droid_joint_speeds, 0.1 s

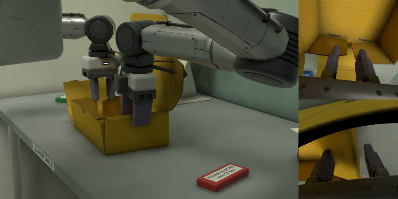R joints 65 12 -88 101 63 -85 110, 425 62 83, 5 11 -99, -37 -92 -12, 58. L joints 58 49 -72 101 69 -87 -63, 511 269 85, 1 0 -100, -93 38 -1, 32. Torso joints 358. Base. Camera -244 -599 336, 72 66 -23, 68 -73 0

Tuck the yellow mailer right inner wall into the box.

[0.01, -0.04, -0.02, -0.08, 0.05, -0.08, -0.02, 0.38, 0.00, 0.00, 0.00, 0.00, 0.00, 0.00, 0.00, 0.66, 0.000, 0.000, 0.000, 0.00]
